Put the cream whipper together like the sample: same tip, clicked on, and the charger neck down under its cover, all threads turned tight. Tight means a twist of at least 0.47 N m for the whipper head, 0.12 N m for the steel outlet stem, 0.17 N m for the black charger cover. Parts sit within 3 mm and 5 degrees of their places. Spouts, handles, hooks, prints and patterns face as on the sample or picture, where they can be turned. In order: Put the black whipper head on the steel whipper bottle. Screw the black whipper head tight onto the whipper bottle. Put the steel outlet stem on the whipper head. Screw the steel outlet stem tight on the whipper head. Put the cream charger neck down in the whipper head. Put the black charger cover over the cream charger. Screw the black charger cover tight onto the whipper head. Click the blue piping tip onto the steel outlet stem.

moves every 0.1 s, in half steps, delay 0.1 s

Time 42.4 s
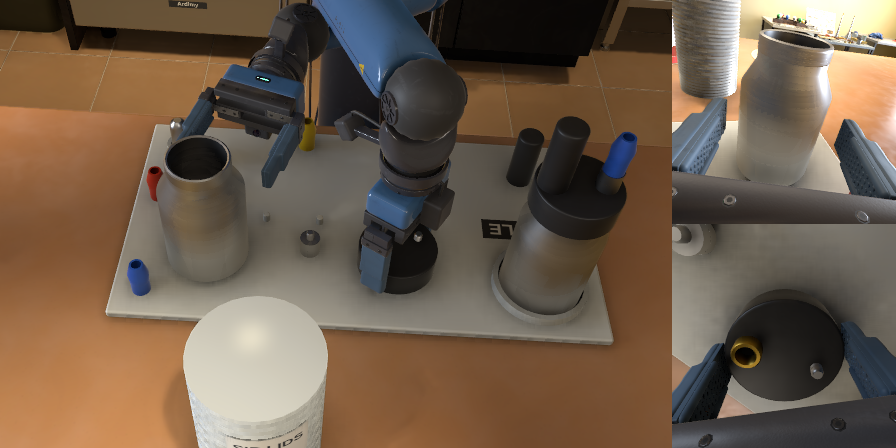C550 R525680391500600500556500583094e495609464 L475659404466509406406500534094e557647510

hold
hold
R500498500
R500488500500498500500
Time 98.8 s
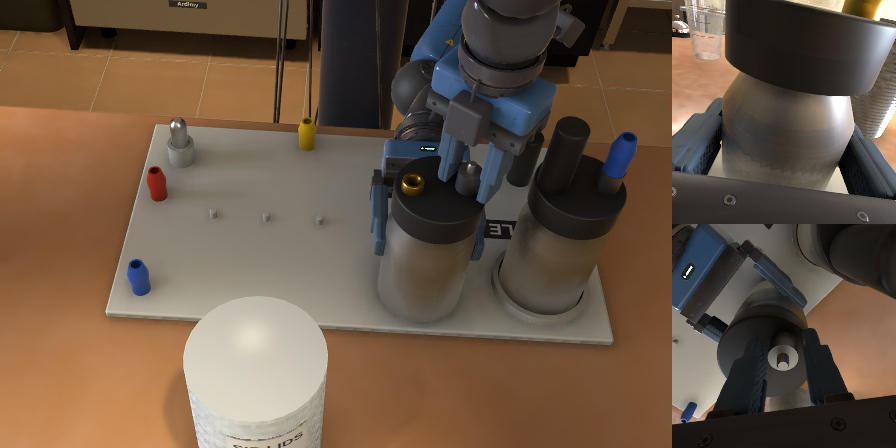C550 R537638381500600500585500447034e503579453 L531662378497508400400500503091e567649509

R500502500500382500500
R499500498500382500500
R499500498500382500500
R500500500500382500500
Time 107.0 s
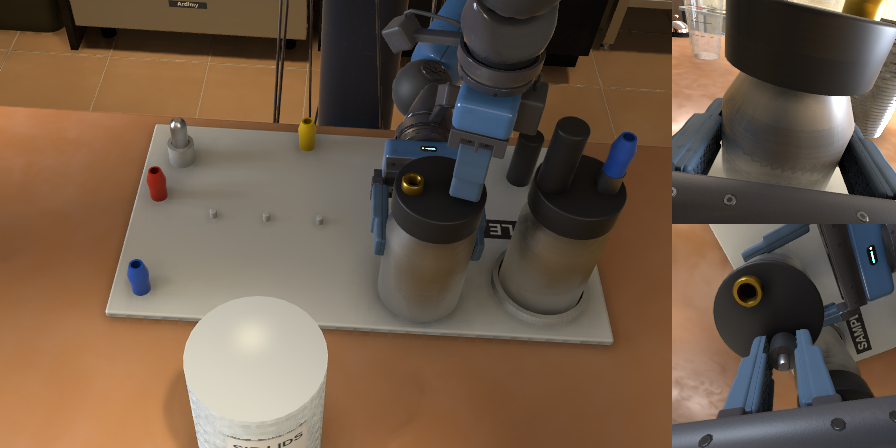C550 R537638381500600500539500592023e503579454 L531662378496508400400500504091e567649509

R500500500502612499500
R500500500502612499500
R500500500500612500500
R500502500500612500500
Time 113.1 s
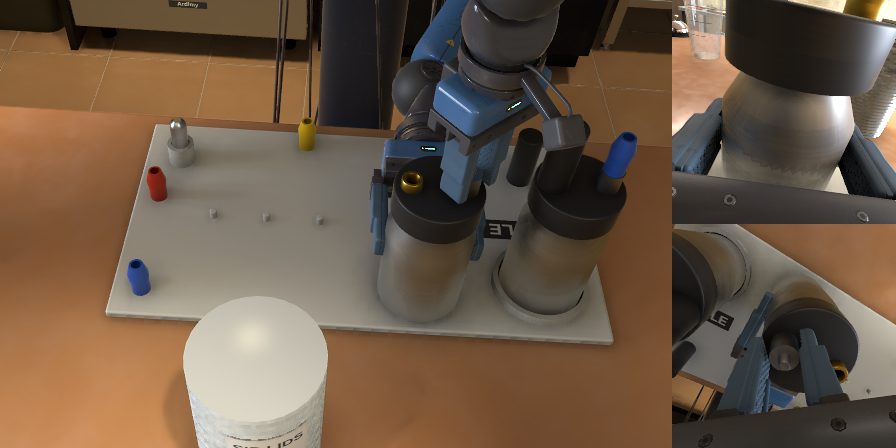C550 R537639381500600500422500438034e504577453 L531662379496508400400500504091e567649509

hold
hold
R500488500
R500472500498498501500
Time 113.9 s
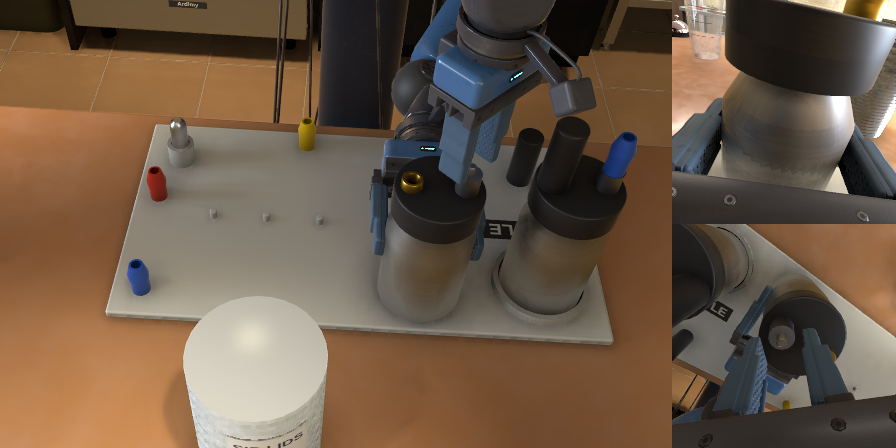C550 R536631382501600497429499429034e502586455 L531662379496508400400500504091e567649509

R455506522485450501507
R444516527480442501500
R432528535478432504500
R422534542477426507500
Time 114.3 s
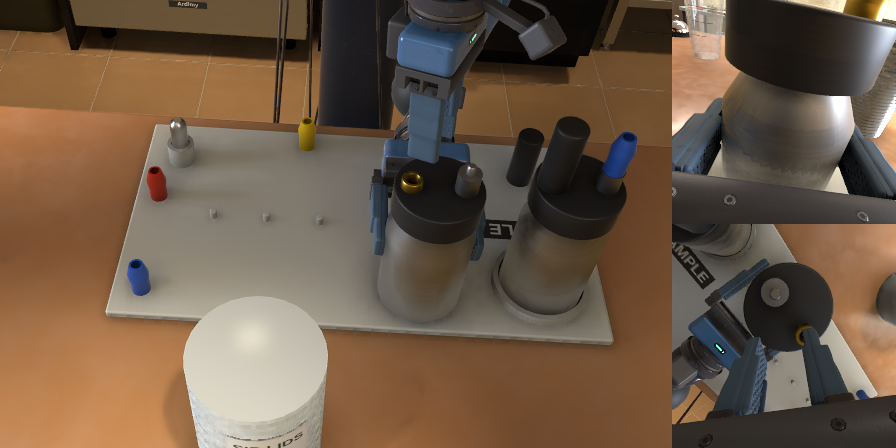C550 R526631387505599485462488408034e496607462 L531662379496508400400500504091e567649509

R416536547477424511500
R412536553477424516500
R413534555480426518500
R412534558483428519500
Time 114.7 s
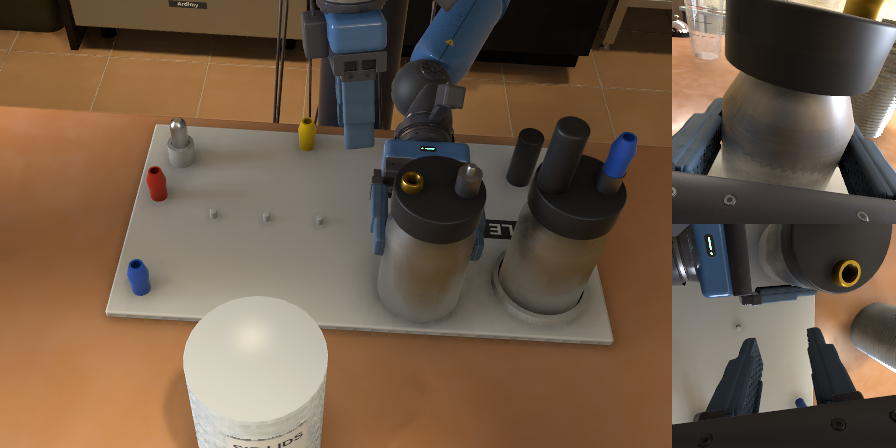C550 R508639398509595471518470406041e483628477 L531662379496508400400500504091e567649509

R413532560484430521500
R413530560484430523500
R413530560487430524500
R414530561488432526500
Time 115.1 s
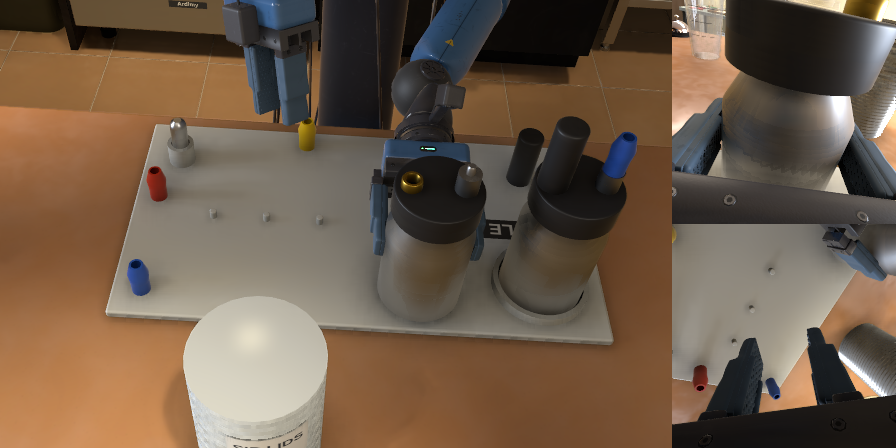C550 R489645411512593464568466435041e472640494 L531662379496508400400500504091e567649509

R414532561487432528500
R418534560485430529500
R422536555485430529500
R433538546487436528500
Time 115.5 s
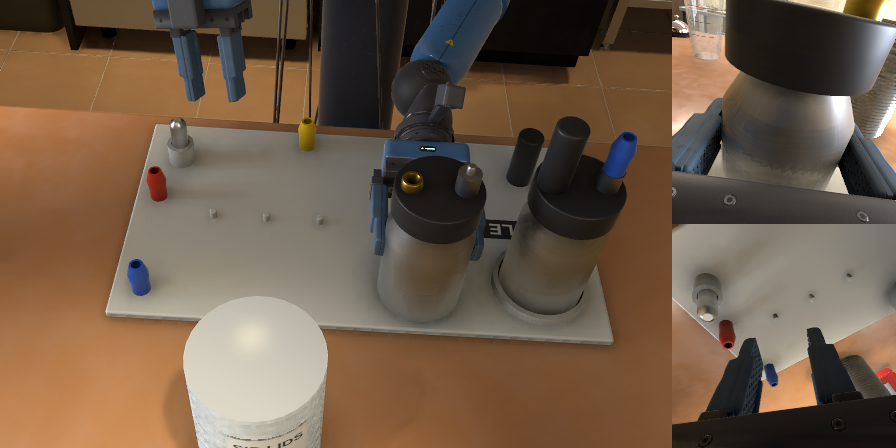C550 R470652425513591461596478482041e465647511 L531662379496508400400500504091e567649509

R449538531490446525500
R467532518492458520500
R481524507495472513500
R492516502497484508500
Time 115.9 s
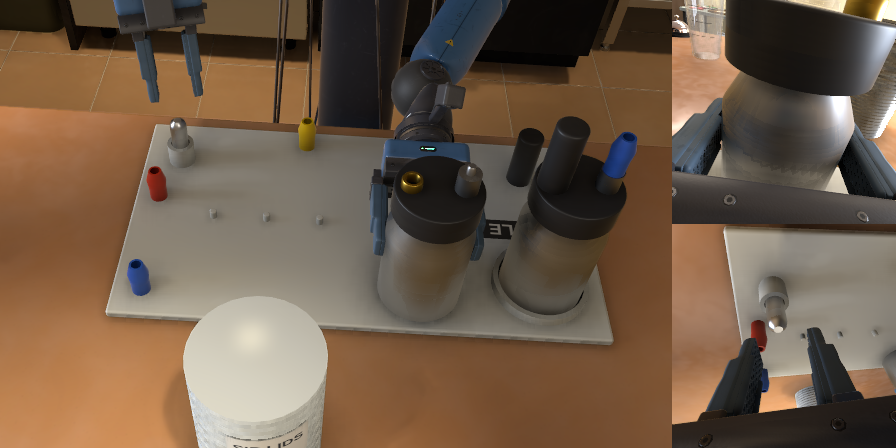C550 R458659433514590459597496524041e464649523 L531662379497508400400500503091e567649509

hold
hold
hold
hold
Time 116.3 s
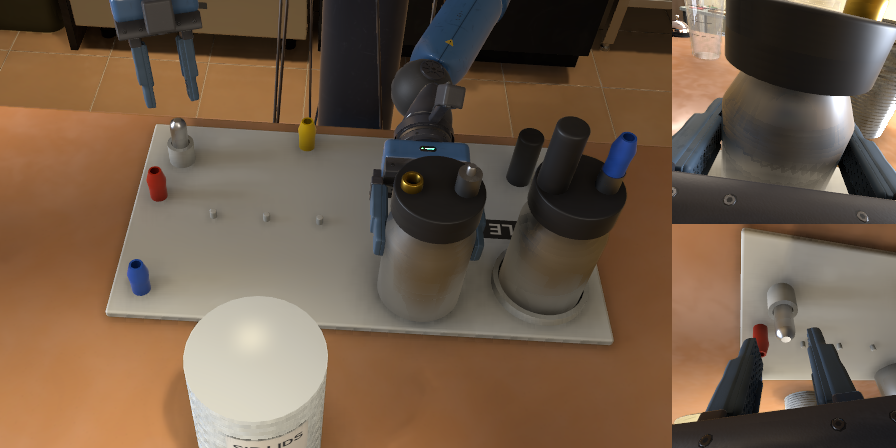C550 R457661433514590459595500531041e464649524 L531662379497508400400500503091e567649509

R502508495
R504518489
R506530486
R507538483
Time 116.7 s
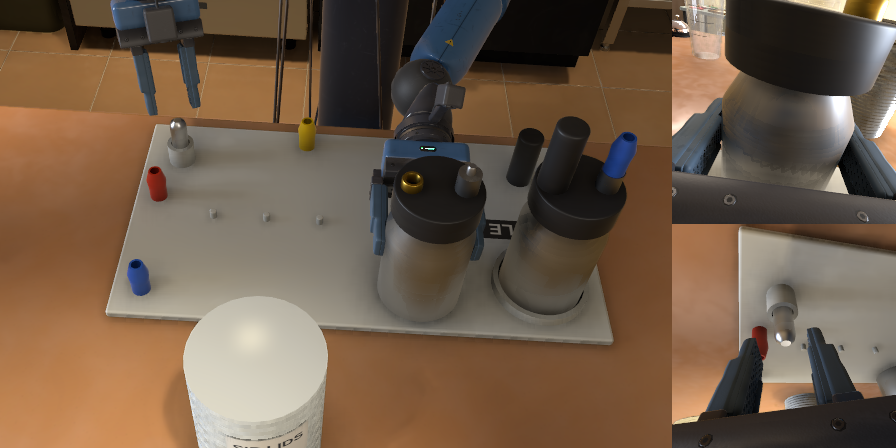C550 R458664432514590459595500531041e464649525 L531662379497508400400500503091e567649509

R506536484
R505528487
R504520489
R503514492
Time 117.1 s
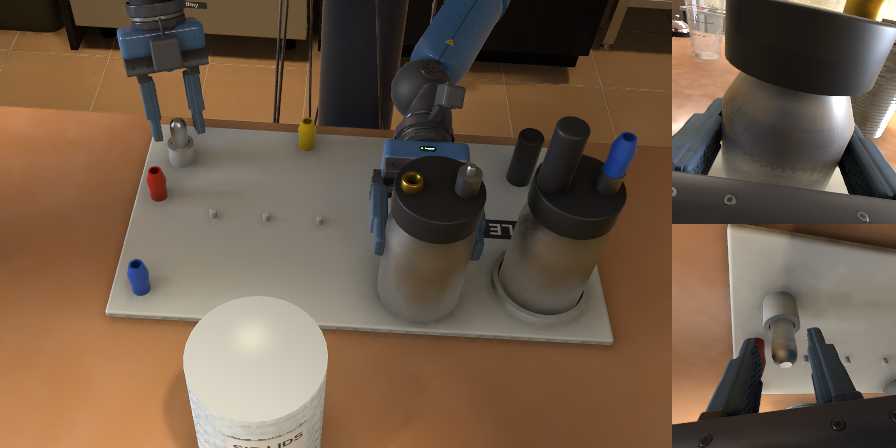C550 R459671429514590459595500531041e464650525 L531662379497509400400500503091e567649509

R501508497
hold
hold
R501500497500500500474
hold
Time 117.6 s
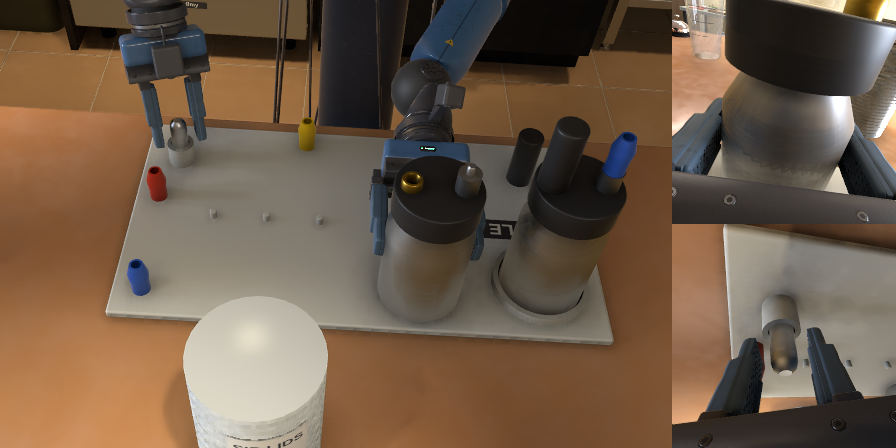C550 R459673428514590459595500531041e465650525 L531662379497509400400500503091e567649509

hold
R500500500
hold
hold
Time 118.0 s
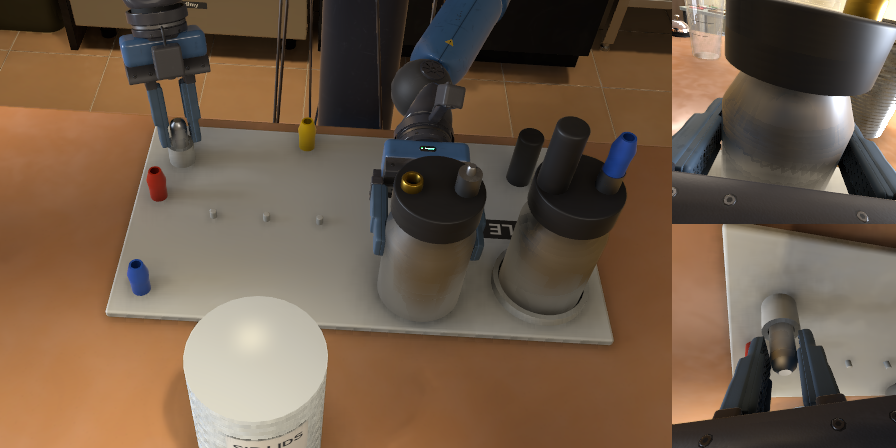C550 R459673428514590459595500531020e465650525 L531662379497509400400500503091e567649509

R500498500
R500488500500500500493
R499474498500500500504
R501458497
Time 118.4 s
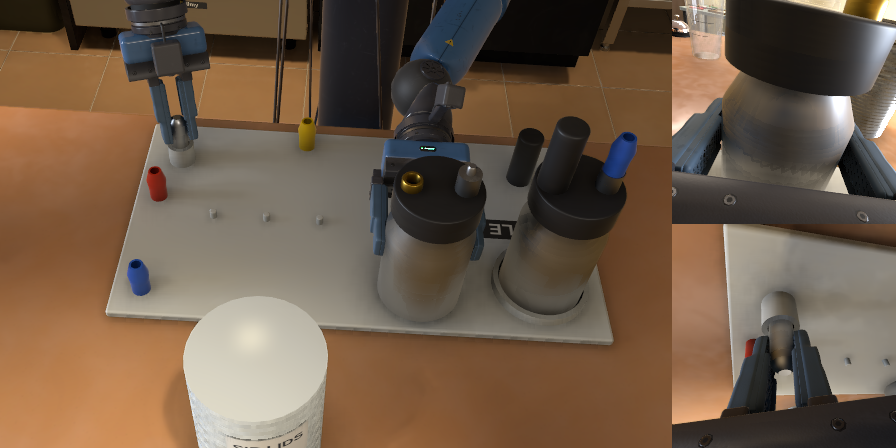C550 R459671428514590459595500531020e465650525 L531662379497509400400500503091e567649509

R505448496
R513444489
R524444482
R543440466
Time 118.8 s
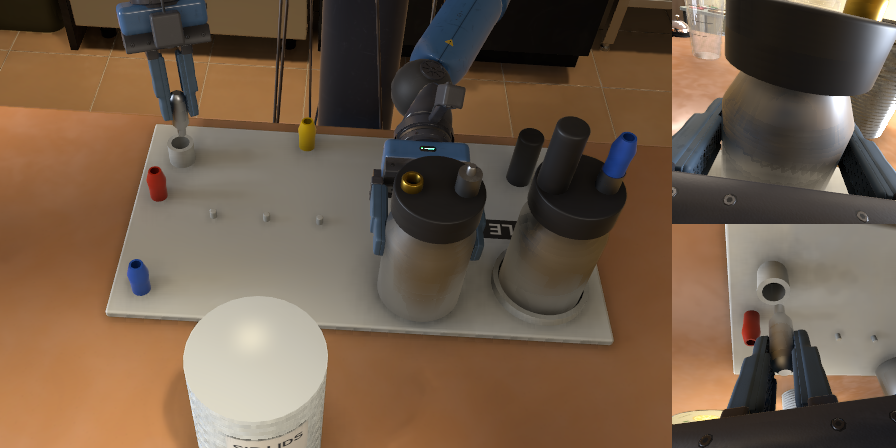C550 R461660427513590458595500531020e464649519 L531662379497508400400500503091e567649509

R558438454
R569442449
R572446447
R575448444
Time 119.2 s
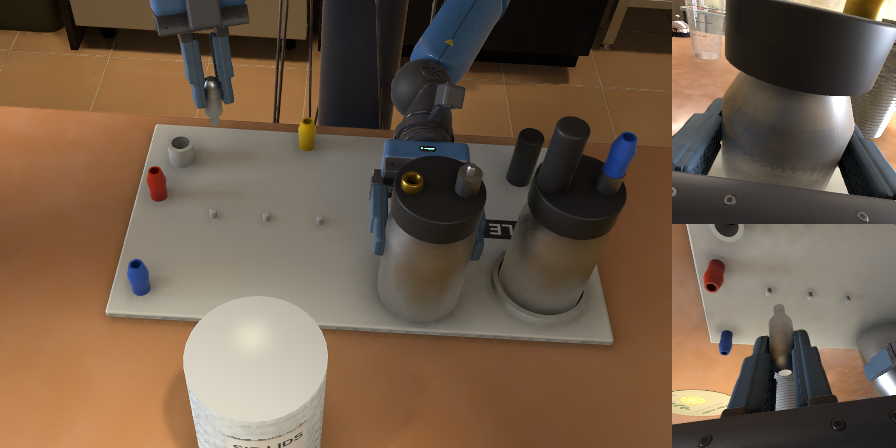C550 R474647417513590459595500531020e466645505 L531662379497508400400500503091e567649509

R576450441
R576454441
R577456443
R579456442
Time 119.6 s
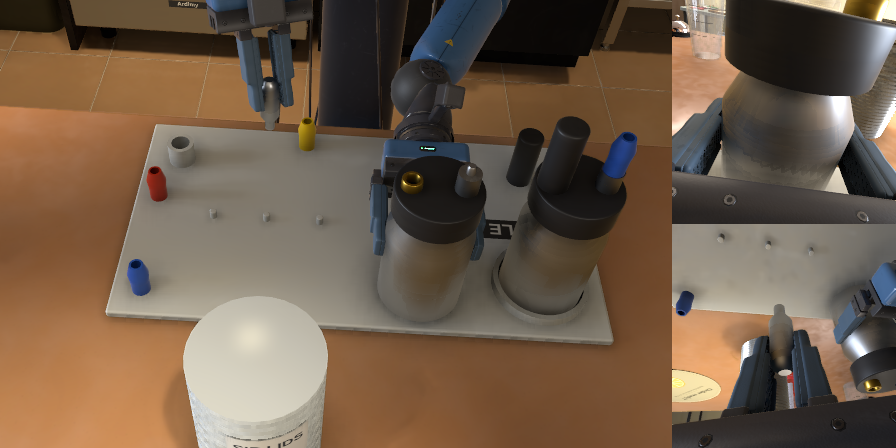C550 R491636404513590459595500531020e473638489 L531662379497508400400500503091e567649509

R579458442
R578462440
R578466440
R573472445
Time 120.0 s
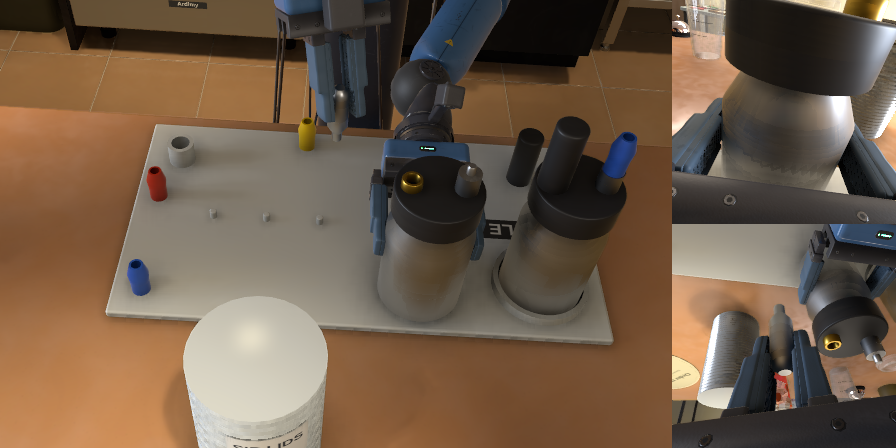C550 R508628391513590459595500531020e482627476 L531662379497508400400500503091e567649509

R567480450
R553490459
R539500470
R524510480
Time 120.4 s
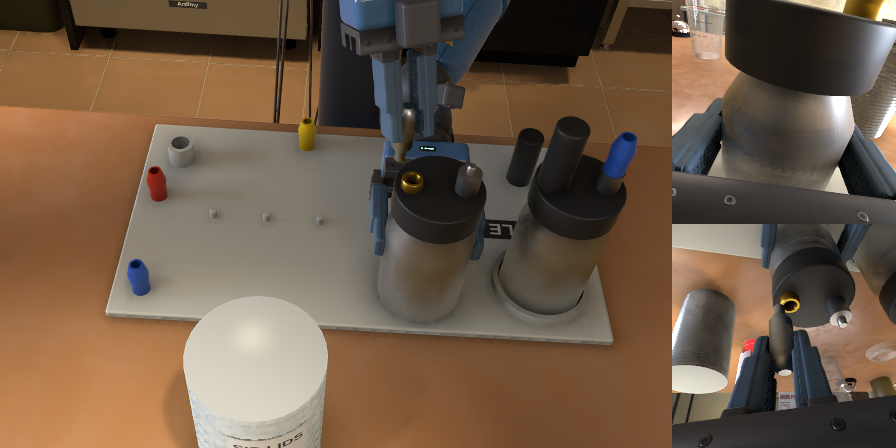C550 R522624381513590459595500531020e490616468 L531662379497508400400500503091e567649509

R512512488
R505508496
hold
hold
